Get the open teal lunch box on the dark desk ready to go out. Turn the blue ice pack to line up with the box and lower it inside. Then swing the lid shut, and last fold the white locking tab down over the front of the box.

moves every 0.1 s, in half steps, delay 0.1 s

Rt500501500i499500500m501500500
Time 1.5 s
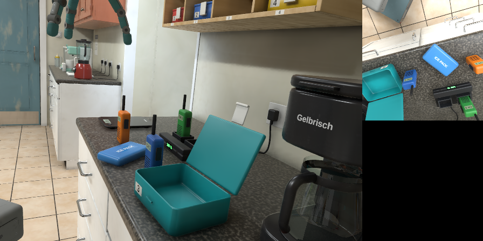C513 R436492433500600500532500595185t500394679i591553679m409553679e378446347

R504508505500510500500t500512500i490494500m510494500
R513522510500526500500
R522540518500540500500t500510499i491495499m509495499
R531556526500548500500t500507499i491495499m509495499
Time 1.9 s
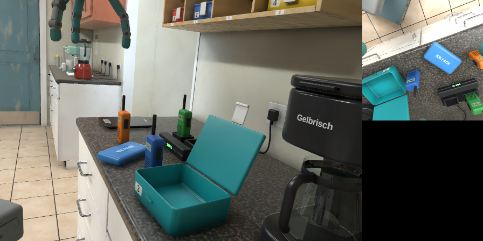C513 R438495435500600500544500590169t500406679i581547679m419547679e378446348

R537568532500554500500t500506500i490494500m510494500
R539572535501560498500t500506500i491495500m509495500
R541576536501564498500t500506500i495497500m505497500
R542576535501566498500t500507500i497498500m503498500
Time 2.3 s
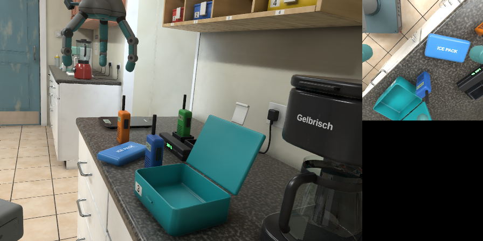C513 R446510442500600500578500562146t500414679i571541679m430541679e382448355

R542576535501568498500t500500501i494496501m506496501
R541576536503568499500t500511502i480488500m520488500
R539578535503566499500t500501500i497499500m503499500
R537580532501564498500t500501499i506504499m494504499
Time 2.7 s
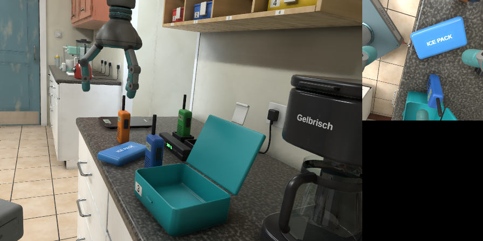C513 R455528450500600500599500515122t500422680i558533679m442533679e388451365

R534582529501562498500
R530584527501558498500
R524580522501550498500
R519576516503542499500
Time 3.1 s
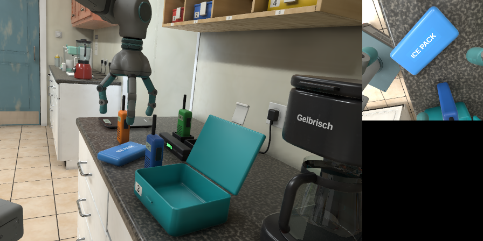C513 R463548456500600499594500465138t500420679i568539679m432539679e396457376

R511562509503530499500
R503544502501514498500
R500522500
hold
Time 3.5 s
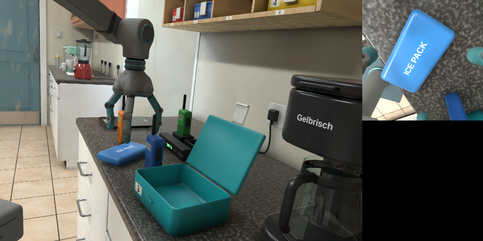C513 R465559458500600500588500452139t500420679i568539679m432539679e398459379

hold
hold
R500502500t500504500i498499500m502499500
R500512500t500506500i496498501m504498501
R500524500t500509500i492495501m508495501
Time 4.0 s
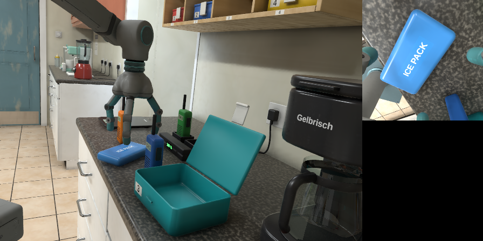C513 R465559458500600500588500452138t500421679i568539679m432539679e398459379

R503538499t500501500i497498500m503498500
R503546499t500503500i494496500m506497500
R500544500t500497500i503502500m497502500
R500534500t500502500i496497500m504497500
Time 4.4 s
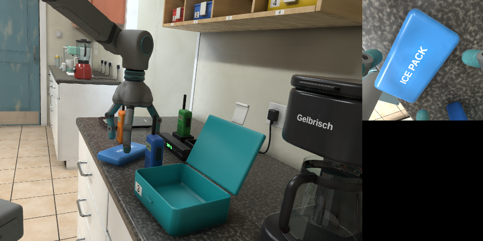C513 R465567458500600500588500452125t500427679i562536679m438536679e399460381

R500524500t500510500i491495500m509494500
R500518500t500511500
R498512499t500501500i499499500m501499500
Rt500504499i497496499m503497499
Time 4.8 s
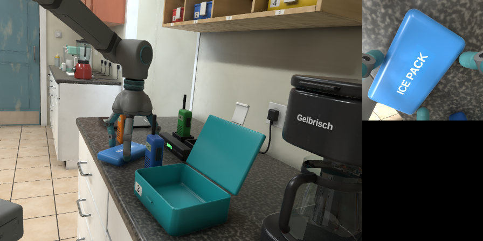C513 R465572458500600500588500452116t500429679i557535679m444534679e400462382

Rt500508500i493492499m506494499
Rt500510500i492492499m507493499
Rt500513500i490491499m509492499
Rt500513499m509491499
Rt500512499i492491499
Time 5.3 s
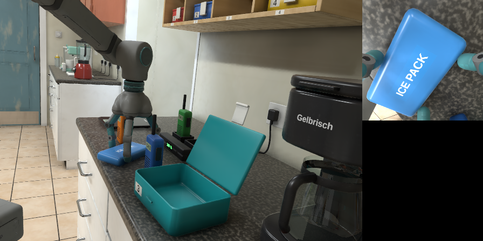C513 R465573458500600500588500452112t500429679i554534679m446534679e400462382

Rm507491499
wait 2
R498486499i494490499m506490499
R498464499
R502432501
R502410501
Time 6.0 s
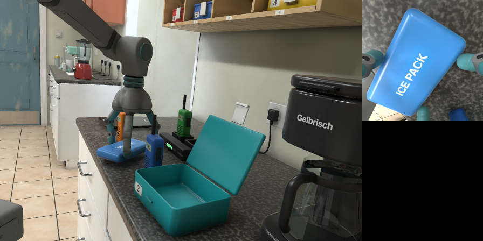C513 R465566458500600500588500452112t500429679i554533679m446533679e399460381

R500396500500494500500
R500394500499488502500
R500390500499484502500
R502394497500480500500i495490499m505490499
